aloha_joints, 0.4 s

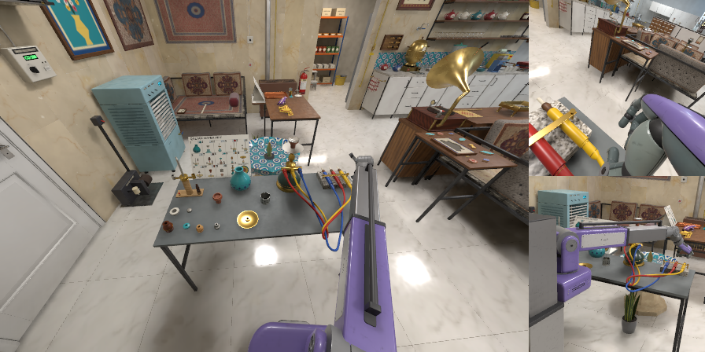R joints 21 88 288 -18 -52 59, 878 -349 155, 28 15 -95, 38 -92 -3, 16, tips 17 23 104, 17 72 105, 6 36 87, -8 32 78, -18 32 70. Torso joints 629. Base. Camera 41 174 858, 76 4 -65, 5 -100 0
[0.375, 1.538, 0.288, -0.310, -0.914, 1.024, 0.17, 0.017, 0.023, 0.104, 0.017, 0.072, 0.105, 0.006, 0.036, 0.087, -0.008, 0.032, 0.078, -0.018, 0.032, 0.070, 0.629, 0.000, 0.000, 0.000]

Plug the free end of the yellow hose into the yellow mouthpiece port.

[0.374, 1.545, 0.289, -0.308, -0.920, 1.022, 0.25, 0.016, 0.018, 0.106, 0.016, 0.078, 0.105, 0.006, 0.036, 0.086, -0.008, 0.032, 0.078, -0.018, 0.032, 0.070, 0.629, 0.000, 0.000, 0.000]
